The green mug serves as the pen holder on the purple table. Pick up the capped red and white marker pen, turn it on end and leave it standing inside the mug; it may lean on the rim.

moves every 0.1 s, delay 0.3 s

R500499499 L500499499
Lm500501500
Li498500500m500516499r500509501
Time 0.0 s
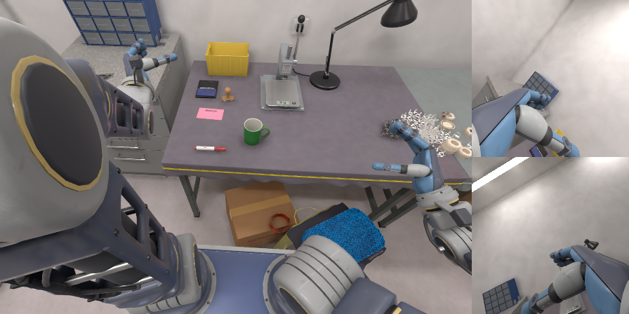C553 R579589325416496554551458575080t513490603i518589604m503590605r489590602e593565212 L453567379553497585585504448081t513510603i518411604m503411605r489410602e467520267

Li496500500m500537488r500536496
Li496500500m501547468r502553473
Li497500500m502535463r502543457
Lm501515474r502520463
hold
Lm500501495r500501494
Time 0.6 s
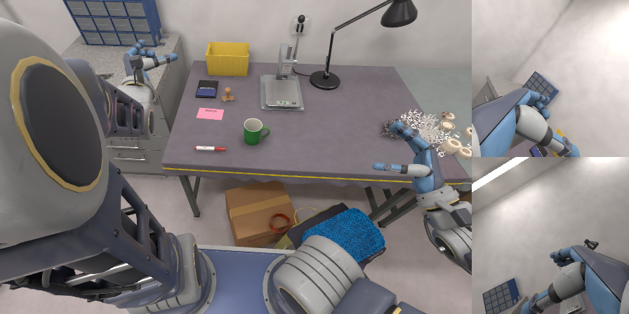C553 R579589325416496554551458575080t513490603i518589604m503590605r489590602e593565212 L453566379553497585585504448064t513510603i514411604m504456584r490458587e467520266

L499500499t500499500i500501500m500500496r500499495
L497507502499502501500t500488501i500511501
L495517507498506503500t500485501i500515501
L492530511497509506500t500486501i500515501
L490540514496512507500t500494500i500502500
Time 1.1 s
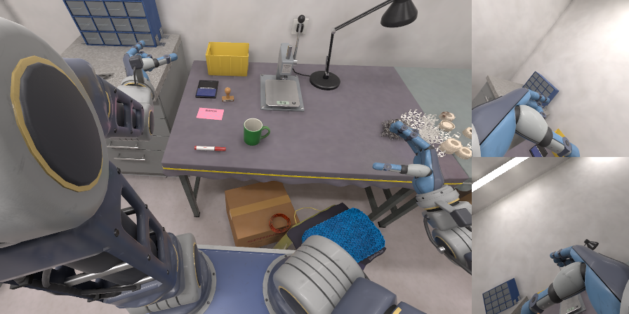C553 R579589325416496554551458575080t513490603i518589604m503590605r489590602e593565212 L453567379553497585585504447059t513509604i513413604m505464563r491467557e467520266

L488546515495514508500t500487500i500513500m500500498r500500499
L488549515495515509500t500495500i500504500m501500500r501500500
L488550514495515509500t501484498i501516498m500500499r500500499
L489550513495515509500t500502500i500498500m500500501r500500501
L490550512495515509500
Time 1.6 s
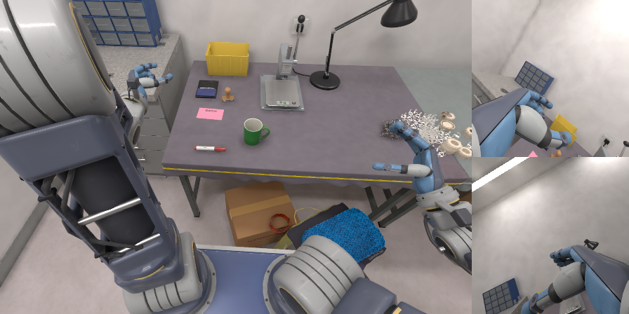C554 R580591321416496555551458575080t513490603i518589604m503590605r489590602e593567207 L449589382569510572571509431030t513490605i513432606m505463562r491466555e460524285

L490550512495515509500
L491550512495514509500
L491550512494514509500t500501500
L493550511494515509500
L493551510495515509500
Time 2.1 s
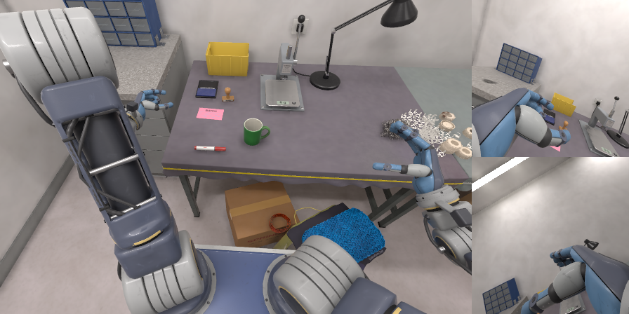C554 R580591321416496555551458575080t513490603i518589604m503590605r489590602e593567207 L444617389583528549548512413029t513490605i513432606m505463563r492466556e447538312

L494551510495515509500
L496551510495514509500e493540530
L498551509495514509500
L500551508495514509500
L501547506495513509500
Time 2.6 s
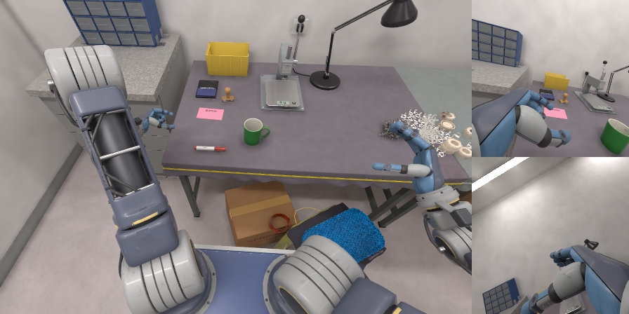C554 R580591321416496555551458575080t513490603i518589604m503590605r489590602e593567207 L440645394586546521520508402030t513490605i513432606m505463563r492466556e437557330

L503541504496511507500
L505533503497507505500
L506526501
L505516500
hold
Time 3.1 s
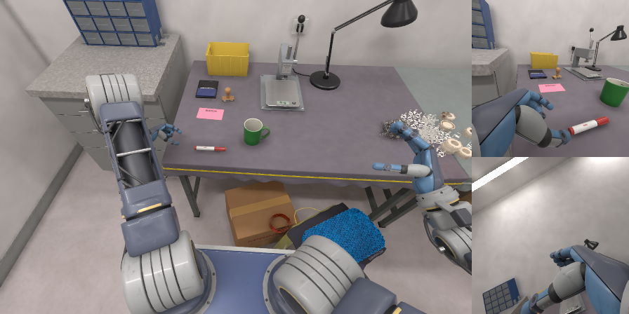C554 R580591321416496555551458575080t513490603i518589604m503590605r489590602e593567207 L441671397581559497496501400030t513490605i513432606m505463563r492466556e436578342

hold
L500499499
hold
hold
L500498498
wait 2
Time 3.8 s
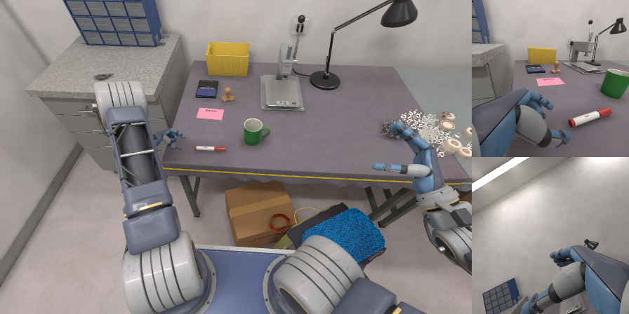C554 R580591321416496555551458575080t513490603i518589604m503590605r489590602e593567207 L443677397580560496495500400030t513490605i513432606m505463563r492466556e436584345

L501500499
L507504500
L515509501t500499500i500501500
L522514501500501500500t500491499i500509499m500500499r500500499
L525516500t500495500i500504500m500500499r500500499
L525516500t501487498i501512498
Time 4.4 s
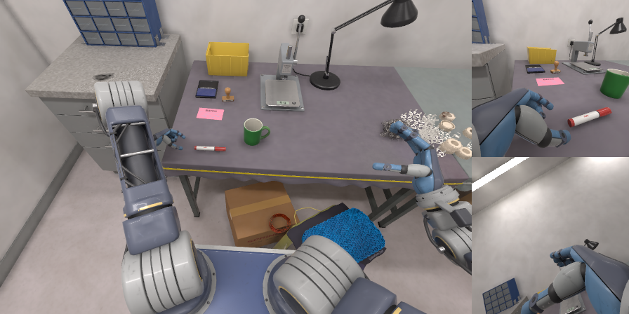C554 R580591321416496555551458575080t513490603i518589604m503590605r489590602e593567207 L444677397580560496495500400030t513490605i513432606m505463563r492466556e436584345

L522514500t500498500i500502500m500500501r500500501
L517511499t500491498i501510498m500500499r500500499
L511508499t499503501i499497501m500500501r500500501
L506505499
L502501499m500500501r500500501
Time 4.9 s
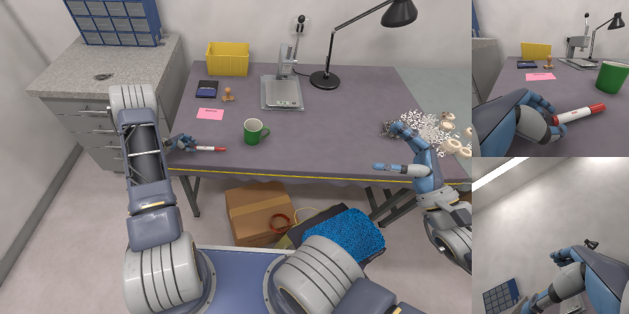C554 R580591321416496555551458575080t513490603i518589604m503590605r489590602e593567207 L456686398580560495494500400014t513480604i513442604m505464562r492466555e441588348

hold
Lt499502500
L500500499t499495500i500505500
L500502499
L500503499i500506500
Lt499495500i500506500
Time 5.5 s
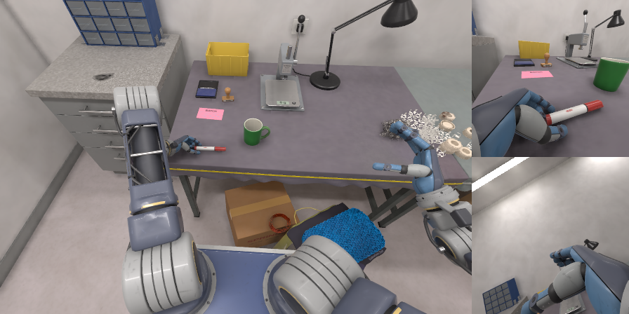C554 R580591321416496555551458575080t513490603i518589604m503590605r489590602e593567207 L459688398580560495494500400017t513481605i513440605m505464563r492466556e442590349

L500503498t499495500i500506500
Lt499495500i500508500
Lt499494500i500509499
Lt498494500i500510499
Lt499498499
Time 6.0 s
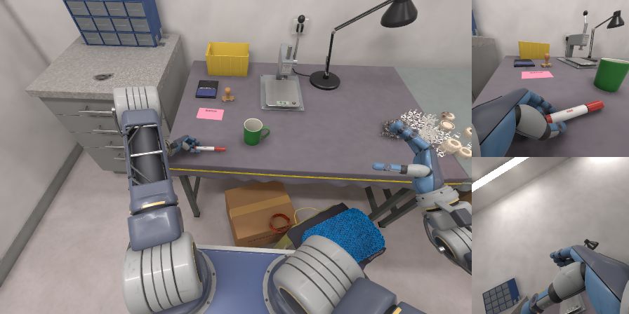C554 R580591321416496555551458575080t513490603i518589604m503590605r489590602e593567207 L459688398580560496494501400009t514475605i513444606m505464563r492466556e442590349

Lt500488495i502517494m500500499r500500499
L501502498t501478490i504526488m500500497r500500497
L501494498502501501500t502471486i505532483
L502485500505502503500i505529485m500500497e506487498
L502475503510504505500t503474489i505526488m500500497r500500498e508482497
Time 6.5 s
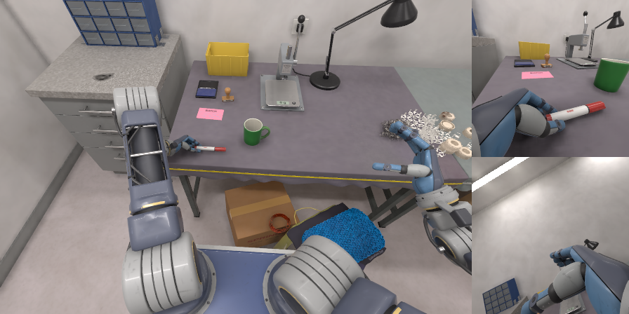C554 R580591321416496555551458575080t513490603i518589604m503590605r489590602e593567207 L459688398580560496494501400005t514472605i514448607m505464562r492466556e442590349

L504470504513505506500t502483494i503518493r500500498
L505469503515505507500t502486495i502515495m500500497r500500498
L507468503516505508500r500500498
L508468503516505508500m500500497r500500498
L509468502516505508500r500499498
